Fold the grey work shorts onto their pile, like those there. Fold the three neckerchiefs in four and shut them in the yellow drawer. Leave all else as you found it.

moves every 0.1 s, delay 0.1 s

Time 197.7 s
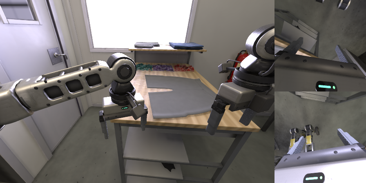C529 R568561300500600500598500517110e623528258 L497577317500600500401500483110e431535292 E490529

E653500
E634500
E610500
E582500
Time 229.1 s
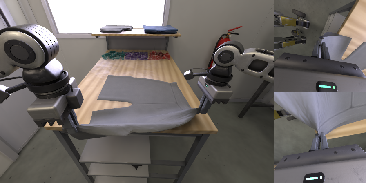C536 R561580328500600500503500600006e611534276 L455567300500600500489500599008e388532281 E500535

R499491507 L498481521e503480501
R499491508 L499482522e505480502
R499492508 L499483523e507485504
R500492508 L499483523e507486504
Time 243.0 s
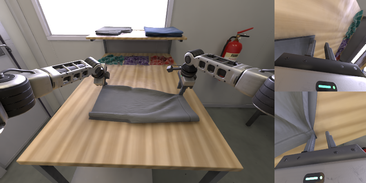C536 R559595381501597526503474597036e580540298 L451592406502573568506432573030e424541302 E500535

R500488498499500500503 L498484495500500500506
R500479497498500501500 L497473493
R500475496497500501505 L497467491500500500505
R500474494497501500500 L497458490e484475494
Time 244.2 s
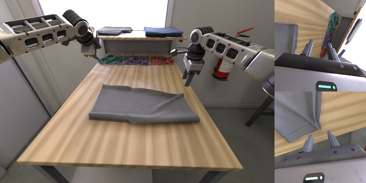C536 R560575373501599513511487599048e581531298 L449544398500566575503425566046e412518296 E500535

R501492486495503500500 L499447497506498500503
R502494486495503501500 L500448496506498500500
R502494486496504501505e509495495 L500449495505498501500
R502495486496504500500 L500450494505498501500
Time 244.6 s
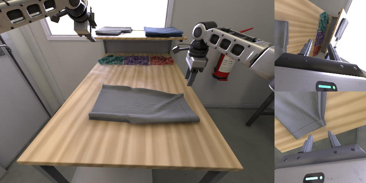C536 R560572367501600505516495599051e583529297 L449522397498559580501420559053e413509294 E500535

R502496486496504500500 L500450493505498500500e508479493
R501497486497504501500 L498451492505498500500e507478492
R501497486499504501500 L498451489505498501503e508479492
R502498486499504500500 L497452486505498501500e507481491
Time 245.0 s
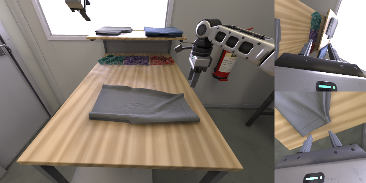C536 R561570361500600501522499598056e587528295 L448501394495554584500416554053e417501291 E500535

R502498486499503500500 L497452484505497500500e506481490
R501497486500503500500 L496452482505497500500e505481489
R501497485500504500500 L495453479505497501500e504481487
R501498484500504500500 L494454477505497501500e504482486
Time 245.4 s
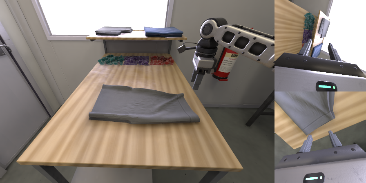C536 R561569355500600500527500596056e593528291 L447480387491547588499412547056e420492287 E500535

R501498484500504500500 L494454476505497501500e505482485
R502498484500504500500 L494454474505497501500
R502499484500504500500 L494455473505497500500
R502500486499503500500 L494460475505498500500
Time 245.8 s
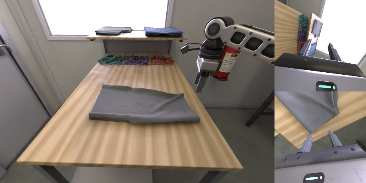C536 R562568348500600501533499594056e598528288 L444460377487541590498409541056e422484281 E500535

R501500487499502500500 L495466478504498501500
R501500490500502500500 L495474483503498501500
R500500493500502500500 L497482488502499500500
R500500497 L498491494
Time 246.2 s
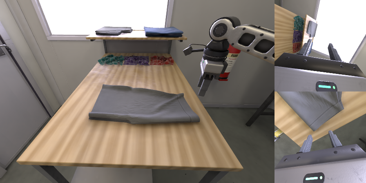C536 R562568343500600500537500593056e602529285 L442445367484535592498406535056e424479276 E500535

hold
hold
hold
L500500500
R501500500
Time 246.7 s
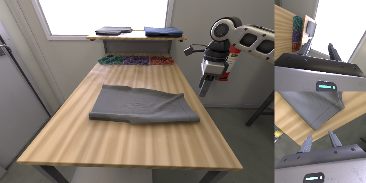C536 R562568342500600500538500593056e603529284 L442443365484535592497406535056e424478275 E500535

L499500500 B500500502
R502500499 L498500499 B500500504
L497500499500499500500 B500500505
R502500499500501500500 L497500499 B500500506
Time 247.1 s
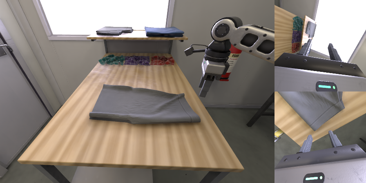C536 R563568341500600500538500593056e603529284 L441443365484535592497406535056e424478275 E500535

R504500498 L498500499 B500500507
R506500497500501500500 L497500499 B500500508
R507500496500502500500 L497500498500499500500 B500500509
R507500496 L497500498 B500500511
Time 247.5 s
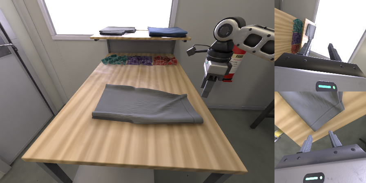C536 R565568341500600500539500592056e604529282 L440443365483535592497406535056e423478275 E500535

R507500496500502500500 L496500499 B500500512
R508500495500502500500 L496500499 B500500513
R510500494500502500500 L497500499500499500500 B500500515
R511500494500502500500 L498499498 B500500516
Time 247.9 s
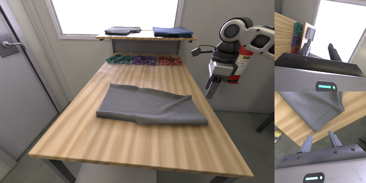C536 R568568338500600500542500591056e607530280 L438443364482535592497406535056e422478274 E500535

R512500493500503500500 L497500499 B500500517
R513500492500504500500 L497500499 B500500517
R514500491500504500500 B500500518
R515500491500503500500 L499500499 B500500519
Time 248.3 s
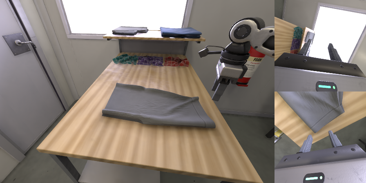C536 R573568335500600500546500589056e611530276 L437443364481535592496406534056e422478274 E500535

R515500491500503500500 L498500499500499500500 B500500521
R515500490499504500500 L497500499 B500500521
R516500489499504500500 L497500499 B500500522
R517500488500504500500 B500500522
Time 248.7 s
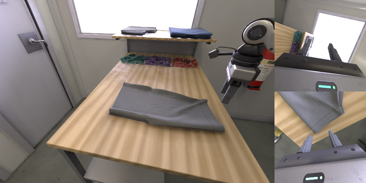C536 R580568331500600500551500586056e615531270 L436443363481534592496406534056e421478274 E500535

R517500487500504500500 L498500499 B500500523
R517500486500504500500 B500500524
R517500486500505500500 L498500499500499500500 B500500524
R517500486500505500500 B500500524
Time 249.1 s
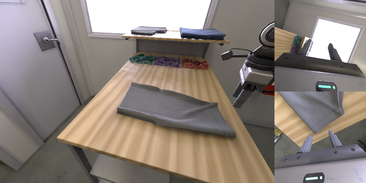C536 R587568325500600500556500583056e619531263 L436443363480534592496406534056e421478274 E500535

R518500485500505500500 B500500525
R518500484500505500500 L499500500 B500500525
R518500484500505500500 B500500525
R518500483500505500500 B500500525
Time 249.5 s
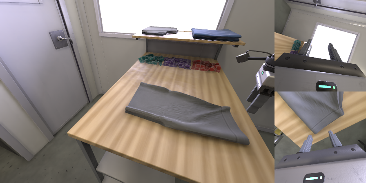C536 R595568319500600500562500578056e623532255 L435443363480534592496406534056e421478274 E500535

R517500483500505500500 B500500526
R517500482499505500500 B500500525
R517500482499505500500 B500500525
R517500481500505500500 B500500525
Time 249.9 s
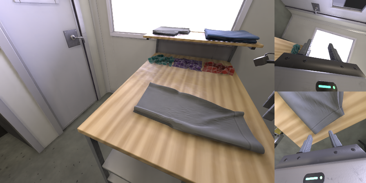C536 R602568311500600500568500574056e626533246 L435443363480534592496406534056e421478274 E500535

R516500481500505500500 B500500525
R515500482500505500500 B500500525
R515500482500505500500 B500500524
R515500481500505500500 B500500524
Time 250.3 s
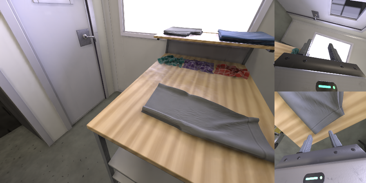C536 R609568303500600500573500568056e627533237 L435443363480534592496406534056e421478274 E500535

R514500480500504500500 L501500500 B500500523
R514500481500504500500 L502500501 B500500523
R513500481500505500500 B500500522
R512500482499505500500 L502500501 B500500521
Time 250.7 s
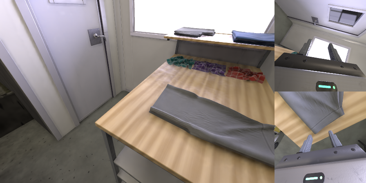C536 R615568295500600500577500563056e628534227 L436443363480534592496406534056e421478274 E500535

R512500482499505500500e500503482 L501500500500501500500 B500500520
R511500482500504500500e499505482 L502500501e499498497 B500500520
R510500483500504500500 Le499498498 B500500519
R510500484500504500500 L502499500 B500500518
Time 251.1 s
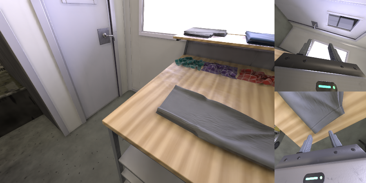C536 R619568287500600500581500558056e627535219 L436443363481534592496406534056e421478274 E500535

R509501484500504500500 L502501501 B500500517
R508500484500503500500 L503500501 B500500516
R508500485500503500500 L503500501500501500500 B500500515
R508500486500503500500 L503500501 B500500513
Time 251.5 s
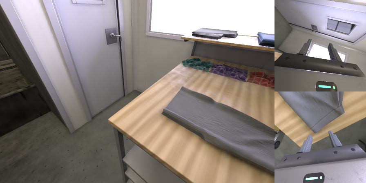C536 R623568280500600500584500554056e626536212 L437443364481534592496406534056e422478274 E500535

R507500487500503500500 L503500502 B500500512
R506500487500503500500 L503500501 B500500511
R505500489499503500500 L502500501 B500500510
R504500490499502500500 L502500501500501500500 B500500509
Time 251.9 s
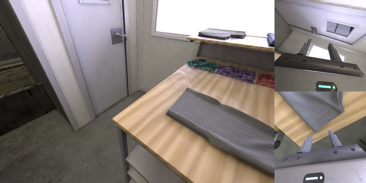C536 R626568275500600500587500549056e624537206 L439443364481534592497406534056e422478274 E500535

R504500491500502500500 L503500502 B500500508
R503500492 L503500501 B500500507
R503500493500502500500 L503500501 B500500505
R503500494 L503500501500501500500 B500500503
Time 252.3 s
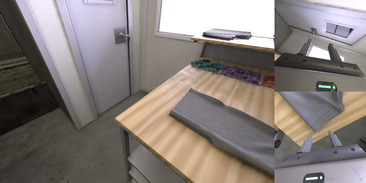C536 R627568271500600500588500547056e623537203 L440443365482534592497406534056e423478274 E500535

R502500495500501500500 L504500501 B500500502
R502500496500501500500 L503500501
R501500497 L503500501
R501500498 L502500501
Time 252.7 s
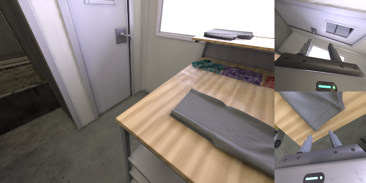C536 R628568269500600500589500546056e623537201 L441443365483535592497406535056e424478274 E500535

L502500501500501500500
R500500499
hold
R500500500
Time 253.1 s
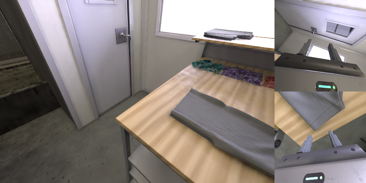C536 R628568268500600500589500546056e622537201 L442443365484535592497406535056e424478274 E500535

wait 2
E493501
E470504
E438509
E408513
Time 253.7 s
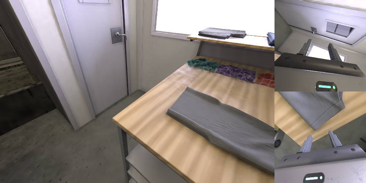C536 R626568277500600500586500551056e624537209 L433443362478535591495406534056e421478270 E497536

E392515
E396514
E421510
hold
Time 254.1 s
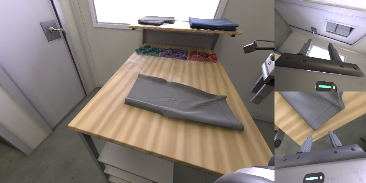C540 R593566326500600500557500582056e620536263 L383441323442535574481406529056e410476235 E472539

hold
hold
hold
hold
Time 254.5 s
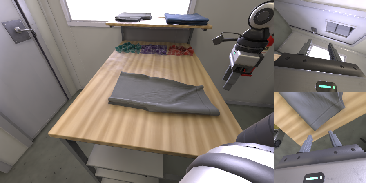C541 R582566336500600500548500588056e615535276 L373441310435535567478406527056e410476225 E466540

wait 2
L500501501
L500503504
L499507510501502501500
L500512519503503501500
L500519526504504501500
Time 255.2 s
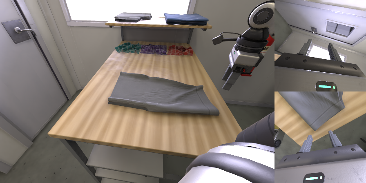C541 R582566336500600500548500588056e615535277 L373443313435533569480406526056e408478226 E466540

L503526533505506501500
L506534538505509500500
L511542542506512499500e480522505
L518551544507514497500e479525503
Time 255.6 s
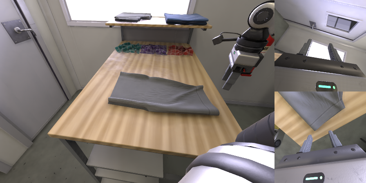C541 R582566336500600500548500588056e615535276 L374453326441528576482404522056e403484228 E466540

L526559543507516495500e477530503
L535567539506519492500e477534503
L545573532506522489500e477536501
L555577523505524486500e478539498
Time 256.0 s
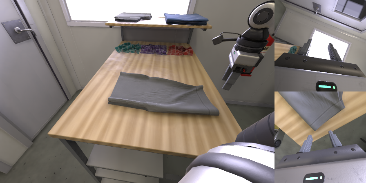C541 R582566336500600500548500588056e615535276 L388481345467523591478404517056e391500230 E466540

L564578511504526483500e480539496
L572577498502527479500e482540493
L577573484500527476500e484539491
L579566471499527474500e486537488
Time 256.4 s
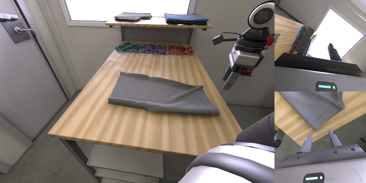C541 R582566336500600500548500588056e615535276 L412510349503522597463410522056e385512229 E466540

L578556460497526473500e488536486
L575545451496526472500e491533486
L569533445495525473500e493528485
L561524442494523474500e495525485
